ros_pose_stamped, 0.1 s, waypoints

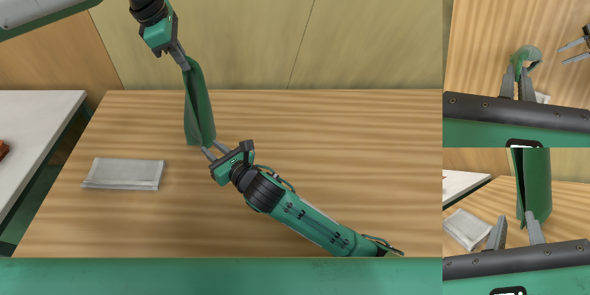R 479 30 984, 77 60 -21, 61 -79 0, 30. L 593 90 1179, 20 -34 -92, -98 -7 -19, 7. Base. Head 0 52. Camera 129 1 1435, 61 0 -79, 0 -100 0
right_pose: {position: {x: 0.4788, y: 0.0301, z: 0.9844}, orientation: {x: -0.737, y: -0.255, z: -0.593, w: 0.202}}
right_gripper: {position: 0.0300}
left_pose: {position: {x: 0.5931, y: 0.0903, z: 1.1795}, orientation: {x: 0.705, y: -0.680, z: 0.193, w: 0.054}}
left_gripper: {position: 0.0069}
base: {forward: 0.0000, left: 0.0000, turn_left: 0.000}
head: {pan: -0.001, tilt: 0.907}

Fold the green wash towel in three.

right_pose: {position: {x: 0.4791, y: 0.0294, z: 0.9842}, orientation: {x: -0.736, y: -0.261, z: -0.591, w: 0.204}}
left_pose: {position: {x: 0.5933, y: 0.0901, z: 1.1794}, orientation: {x: 0.705, y: -0.681, z: 0.192, w: 0.053}}
left_gripper: {position: 0.0068}
base: {forward: 0.0001, left: -0.0006, turn_left: 0.000}
head: {pan: -0.003, tilt: 0.907}
